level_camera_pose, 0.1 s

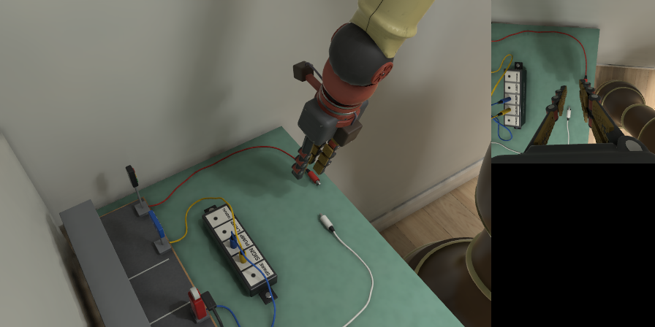R 91 656 548, -17 97 15, 79 4 61, 28. Camera 734, -2 76 64, 100 3 0
R523664387483597515579504561028

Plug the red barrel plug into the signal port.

R524665392494600505583502556028
